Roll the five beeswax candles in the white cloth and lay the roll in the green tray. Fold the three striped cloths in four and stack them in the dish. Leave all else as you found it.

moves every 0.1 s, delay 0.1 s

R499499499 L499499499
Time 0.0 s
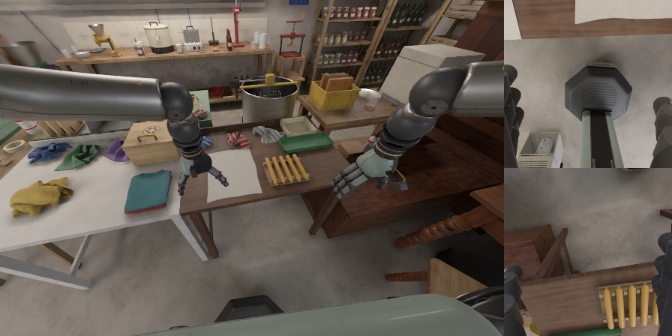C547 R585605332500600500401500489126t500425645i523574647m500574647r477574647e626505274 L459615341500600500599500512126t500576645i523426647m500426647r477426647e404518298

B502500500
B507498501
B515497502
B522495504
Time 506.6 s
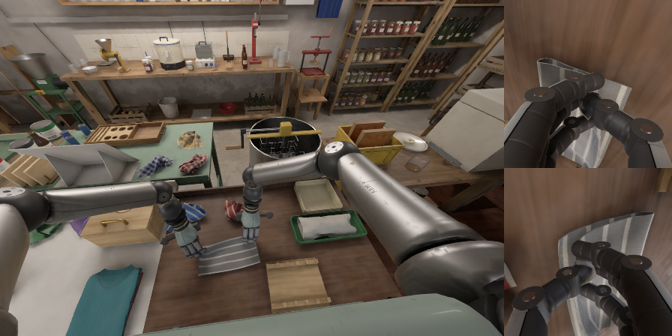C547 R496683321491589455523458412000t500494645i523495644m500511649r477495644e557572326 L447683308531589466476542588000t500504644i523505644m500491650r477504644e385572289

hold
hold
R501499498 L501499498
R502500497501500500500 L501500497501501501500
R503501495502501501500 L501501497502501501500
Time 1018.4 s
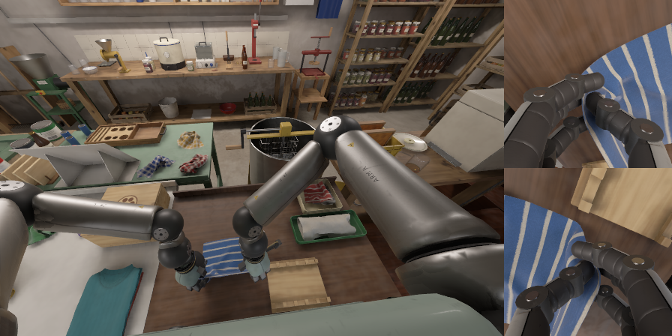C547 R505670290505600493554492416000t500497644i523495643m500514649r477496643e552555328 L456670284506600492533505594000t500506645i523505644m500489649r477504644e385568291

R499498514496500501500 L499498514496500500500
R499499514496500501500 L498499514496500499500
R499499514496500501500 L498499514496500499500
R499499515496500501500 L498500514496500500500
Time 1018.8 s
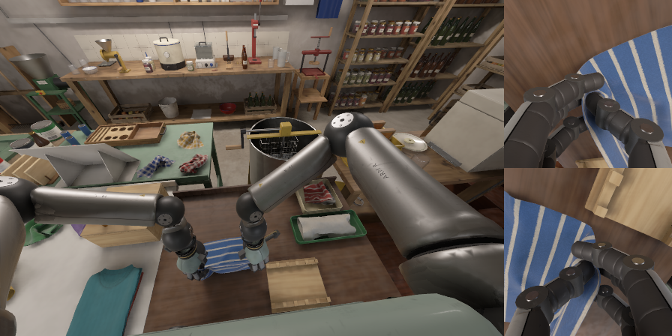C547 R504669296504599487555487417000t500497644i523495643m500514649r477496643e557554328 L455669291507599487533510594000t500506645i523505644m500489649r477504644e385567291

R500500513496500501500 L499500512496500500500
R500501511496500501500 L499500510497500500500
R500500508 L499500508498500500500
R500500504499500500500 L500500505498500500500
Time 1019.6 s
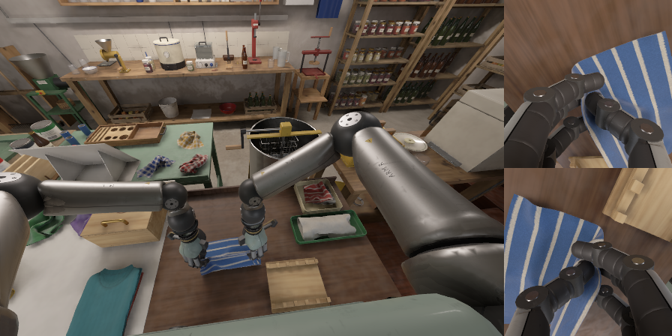C547 R503669303503598480554482418000t500497644i523495643m500514649r477496643e559554328 L454669297507598480533517593000t500506645i523505644m500489649r477504644e387566293

hold
hold
R501500501499500501500 L500500500
R501501503 L500501502499500500500
R501503505498501500500 L500503505498500500500
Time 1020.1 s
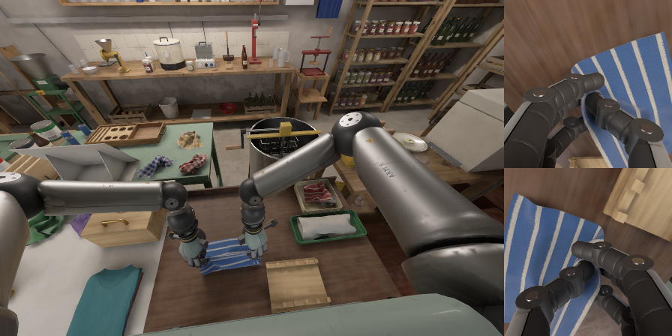C547 R503670304502598479555482418000t500497644i523495643m500514649r477496643e560554328 L454670298507597479533518593000t500506645i523505644m500489649r477504644e388566293

R501504507497501500500 L500503507497500499500
R501504508496500501500 L500504508497500499500
R500504509496500501500 L499504509497500500500
R500505510496500501500e497502500 L499505510497500500500
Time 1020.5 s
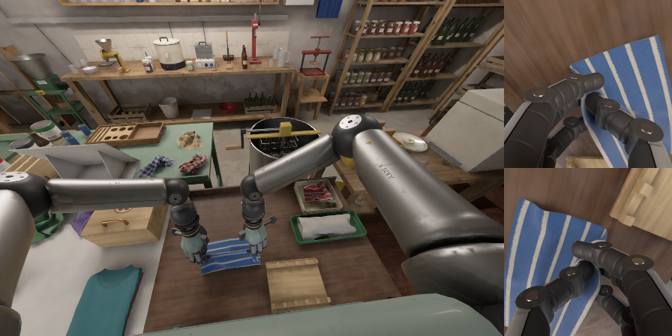C547 R502672308501596474554477419000t500497644i523495643m500514649r477496643e560556328 L454672302508596474533522592000t500506645i523505644m500489649r477504644e390567294

R500506510496500501500 L499505510496500499500
R500506510496501501500 L499505509496500499500
R501506509497501500500 L499506508497500500500
R501506509497500500500 L499507508498500500500
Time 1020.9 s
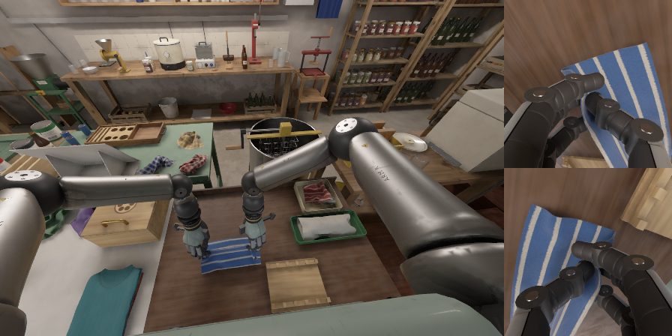C547 R502675312500595468553473420000t500497644i523495643m500514649r477496643e559558328 L453675306509595469533526591000t500506645i523505644m500489649r477504644e393569296

R501506509497500501500 L499507508497500500500
R500507508498500501500 L499507508497500500500
R501508508498500500500 L499507508498500500500
R501508508498500500500 L499507508498500500500
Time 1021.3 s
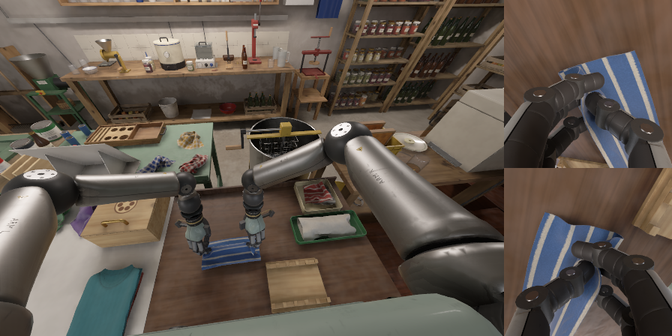C547 R501678316500593464554469421000t500497644i523495643m500514649r477496643e557561328 L453678310510593465533530589000t500506645i523505644m500489649r477504644e397571298

R501508508498500501500 L499508507
R501507506 L499508505499500500500
R501506505499500500500e498512498 L499507504499500500500
R500505504499501500500 L499505503499500500500e508501505
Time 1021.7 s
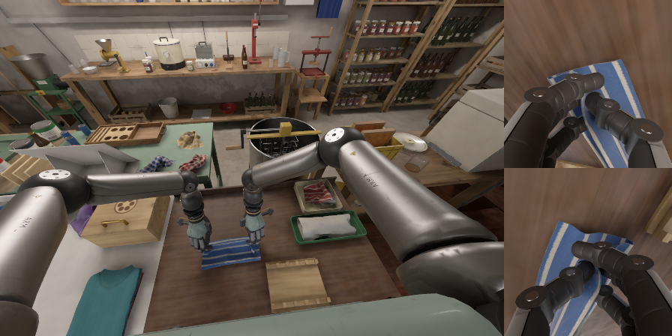C547 R501681319499592461554468422000t500497644i523495643m500514649r477496643e555565327 L452681313510592463534532589000t500506645i523505644m500489649r477504644e400572300

R501503502 L500503502499500500500
R501501500500500500500
hold
R501499499 L499499498
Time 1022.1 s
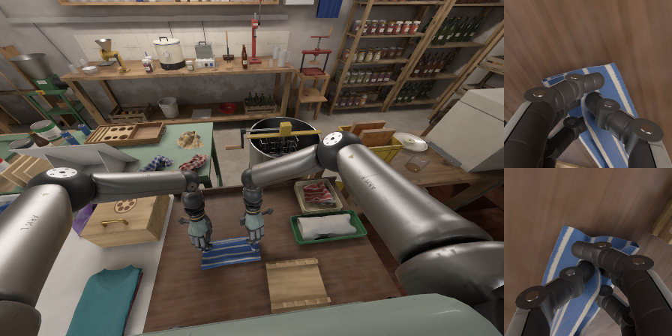C547 R501682320499592460553467422000t500497644i523495643m500514649r477496643e555566327 L452682314510592462534533588000t500506645i523505644m500489649r477504644e401572301

hold
hold
hold
R501498498 L500498497
R501496497501500500500 L500497496501500500500
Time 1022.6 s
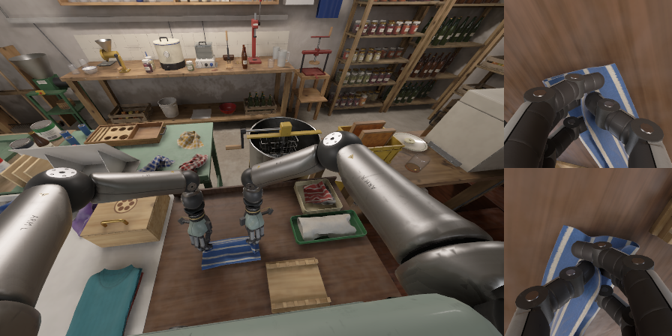C547 R501682320499592460553467422000t500497644i523495643m500514649r477496643e555566327 L452682314510592462534533588000t500506645i523505644m500489649r477504644e401572301

R502494495 L500495494502500500500
R502493492502500500500 L501493492
R502492491503500500500 L501491491502500501500
R502491491503499500500 L501490491503500501500
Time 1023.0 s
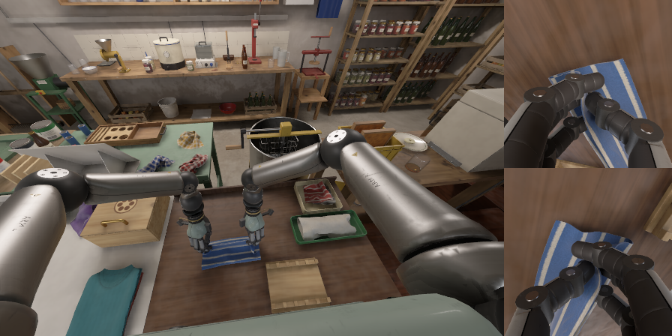C547 R501679317499593463553469421000t500497644i523495643m500514649r477496643e557564327 L453680311510593464534531589000t500506645i523505644m500489649r477504644e398570300

R502491490502499500500 L501490491503500500500
R502491490502500500500 L501491490502500500500
R501491491503500500500 L501491490502500500500
R501491490 L501491490503500501500
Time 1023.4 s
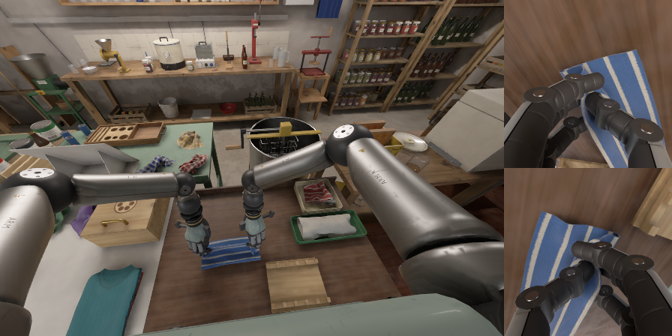C547 R502676314500594467554472420000t500497644i523495643m500514649r477496643e560561328 L453676307509594468534527590000t500506645i523505644m500489649r477504644e394568297

R502492489502500500500 L501492489503500501500
R502493489503500500500 L501493489503500500500
R502494488503500500500 L501494488503500500500
R502495487503500500500 L502496487503500500500
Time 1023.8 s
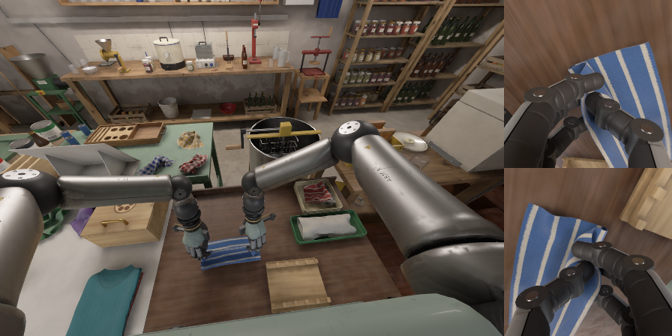C547 R502673309500596471554475419000t500497644i523495643m500514649r477496643e562559328 L454673303508596472533523591000t500506645i523505644m500489649r477504644e391567295

R502496487503500500500 L502496487503500500500
R502497487503500500500 L502496487503500500500
R502497487503499500500 L502496488503500501500
R502497487503499500500 L501497488503500501500
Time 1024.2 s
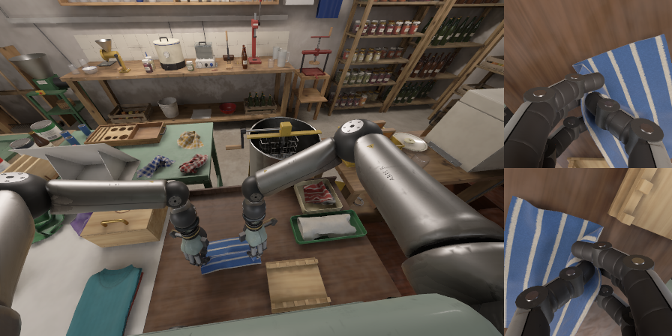C547 R503672304500597475554479419000t500497644i523495643m500514649r477496643e562559328 L454672298508597477533519592000t500506645i523505644m500489649r477504644e388567293

R502499487502500500500 L501499488502500500500
R502501489 L502502488
R502505494498500500500 L501505493498500500500
R502508500495500500500 L500508500495500499500
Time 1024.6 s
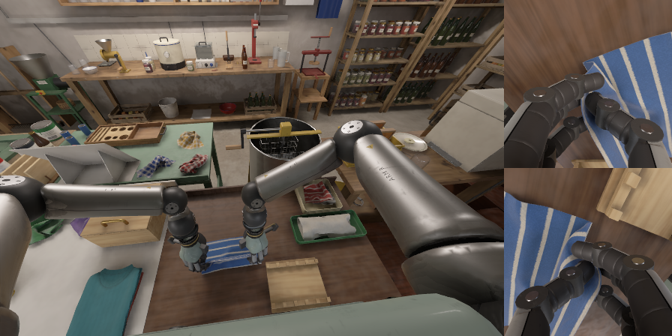C547 R503673300501597476554480418000t500497644i523495643m500514649r477496643e562560328 L455673294508597478533519593000t500506645i523505644m500489649r477504644e388568293

R501509506494500499500 L500508506494500499500
R500507509494500499500 L500506509494500500500
R500505510494500500500 L499505510494500500500
R500505510494500500500 L499505510494500499500
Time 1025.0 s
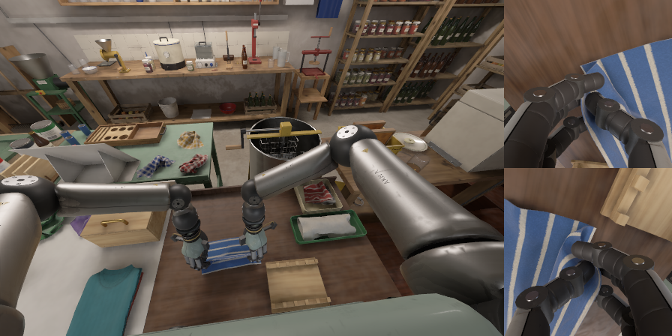C547 R503676303502594467554471421000t500497644i523495643m500514649r477496643e561563328 L454676297509595468533527590000t500506645i523505644m500489649r477504644e391570294

R500505510495500500500 L499505509494500499500
R500505511495500500500 L499505509494500500500
R500505511495500500500 L499506510495500500500
R501506510495501500500 L499506510495500499500
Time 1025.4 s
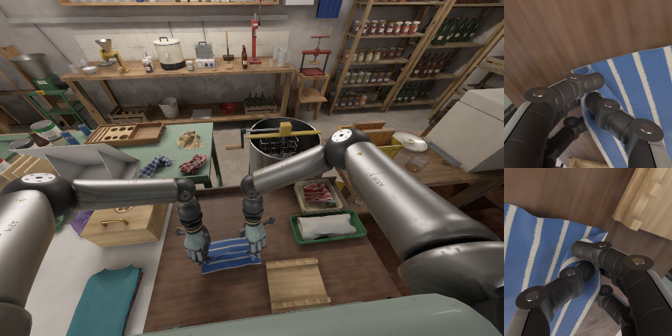C547 R502678308502591459554465423000t500497644i523495643m500514649r477496643e558565327 L454679302510591460534535588000t500506645i523505644m500489649r477504644e396572298

R501506510495501500500 L499505510495500499500
R500505510495500501500 L499505510496500500500
R500506510496500501500 L498506510496500500500
R500506509496500500500 L499506509496500500500
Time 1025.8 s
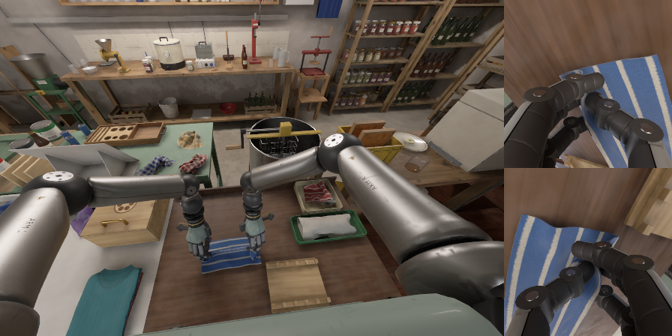C547 R502681313501588452553459426000t500497644i523495643m500514649r477496643e555568327 L453681307511588453534541585000t500506645i523505644m500489649r477504644e401574300

R500505508496500500500 L499505508496500500500
R500504508497500500500 L499504507497500500500
R500503505498500500500 L499503505498500500500
R501502503 L499502503498500500500
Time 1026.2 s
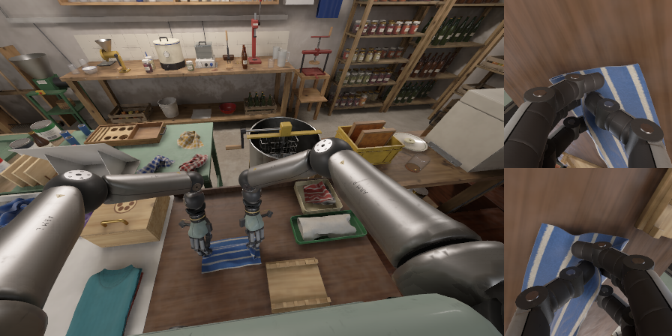C547 R501683316501585447553455428000t500497644i523495643m500514649r477496643e550570325 L453683310511585449534545583000t500506645i523505644m500489649r477504644e407576303

R501500501499500500500
hold
hold
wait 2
Rt500512493i500502501m500484494r500501500 Lt500489494i500498500m500513494r500499500
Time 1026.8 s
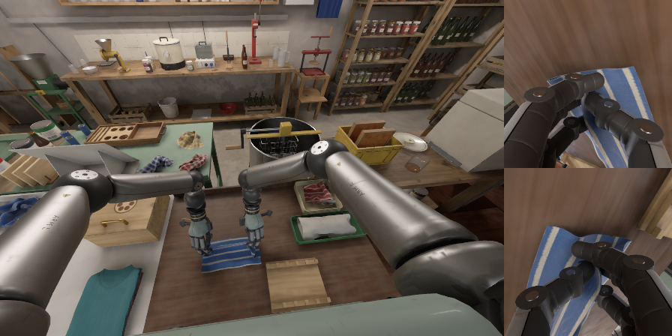C547 R501684317501584446553454429000t500497644i523495643m500514649r477496643e549571325 L453684310511585448534546582000t500506645i523505644m500489649r477504644e408576303

Rt500500498i500511503m500492496r500510502 Lt500500497i500489502m500505496r500490501
Rt500486501i500516503m500502498r500516503 Lt500511499i500482502m500495497r500486501
Rt500481501i500520503m500506498r500521503 Lt500515501i500477503m500492498r500481502
Rt500480501i500516502m500508498r500518502 L501499499t500517501i500484502m500489499r500482502
Rt500488500i500512501m500506499r500511501 Lt500510501i500489501m500493500
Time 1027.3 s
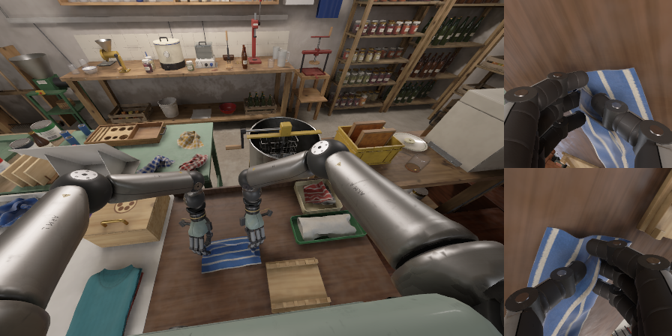C547 R501684317501585447553454429017t500483645i523513646m500517647r477515646e549571325 L452684310511585448534546582017t500517645i523485646m500483647r477486646e408576303

Rt500495500 Lr500494501
Lt500501500r500498500
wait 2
R501499500t500498500i500503500m500502500r500502500 L501499500t500502500i500498500m500498500r500498500
R501499502501500500500 L500498502501500500500
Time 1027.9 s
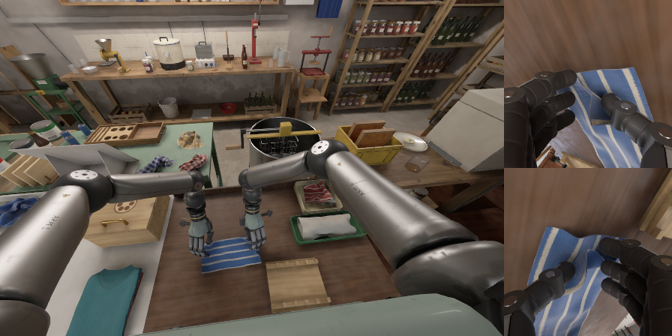C547 R501684317501585447553454429025t500478645i523520646m500520646r477520647e549571325 L453684311511585448534546582025t500522645i523480647m500480647r477480647e408576303

R500499504502500500500i500502500 L500498504502500500500r500498500
R499498505503501501500 L500498506502500500500
R499498506503501501500 L500498507503500500500
R500498507503500500500 L501497508504500500500
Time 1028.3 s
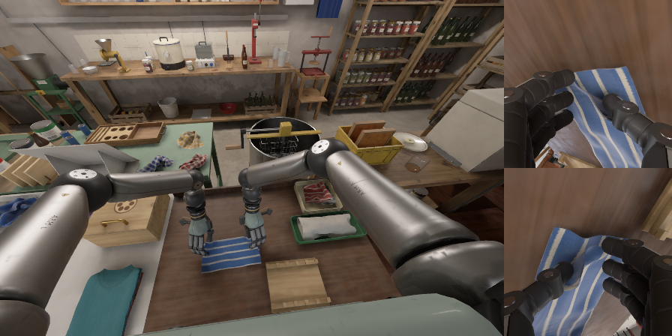C547 R501683319500586449553457427028t500476645i523522646m500522646r477522647e550570326 L452683313511586450534544583028t500524645i523478647m500478647r477478647e408575303

R500497508504500500500 L500497508504500501500
R500496508505500501500 L499496508505500501500
R500494508505500501500 L500494508505500501500
R500493506505500501500 L500493507505500501500
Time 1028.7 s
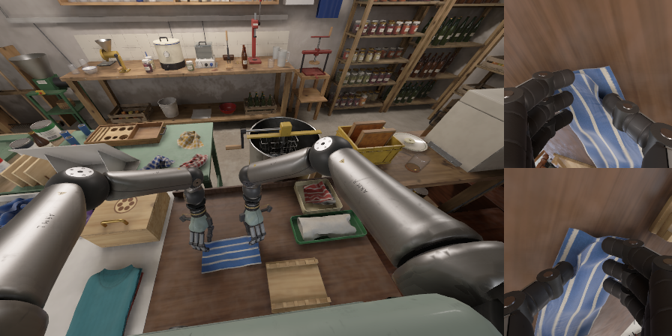C547 R501682323500589455553462424028t500476645i523522646m500522646r477522647e551567326 L452682317511589456534538586028t500524645i523478647m500478647r477478647e406573303

R500492505506500501500 L500492505505500500500e495490500
R500491504505500501500 L500491503505500500500
R500489503505500500500 L500489503505500501500
R500490502505500500500 L500489502506500501500
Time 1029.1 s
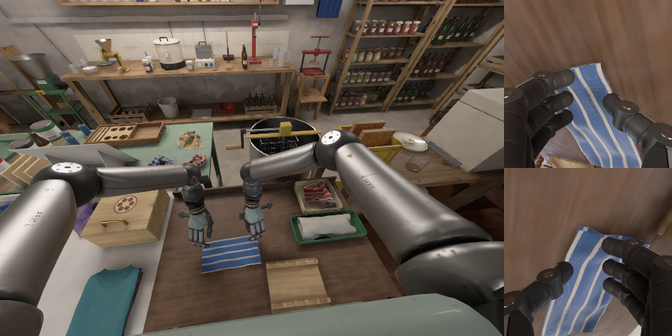C547 R500679326499592462554468422028t500476645i523522646m500522646r477522647e554563327 L452679320510592463534532589028t500524645i523478647m500478647r477478647e403569303

R500490501506500501500 L500489501506500501500
R501489500506500501500 L500490501506500500500
R501489499506500501500 L500490500506500500500
R500489499507500501500 L500489499507500501500
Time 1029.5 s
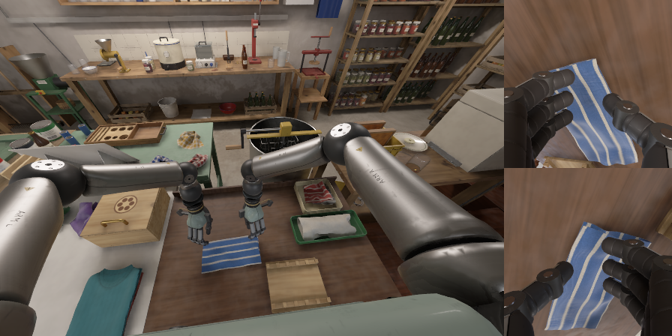C547 R500674327498595470554476419028t500476645i523522646m500522646r477522647e559559328 L452675321509595471533524591028t500524645i523478647m500478647r477478647e398565300

R501489499507500500500 L501488499507500501500
R501489498507500500500 L501489498507500501500
R500490499506500501500 L501490498506500501500
R500492499505500501500 L501491499505500500500
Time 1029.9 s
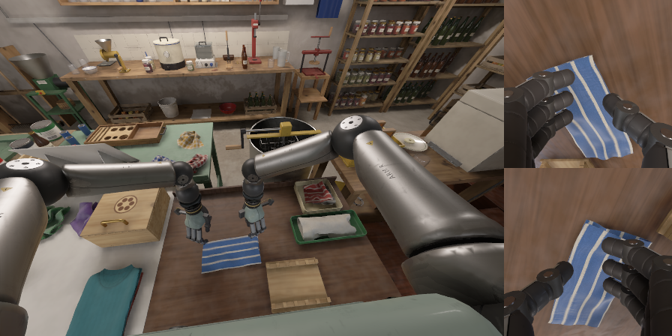C547 R500670327497598481554485417028t500476645i523522646m500522646r477522647e562555328 L452670321507598482533515593028t500524645i523478647m500478647r477478647e394562298

R501494499504500501500 L501493499504500500500
R501495499503500501500 L500496499503500501500
hold
hold
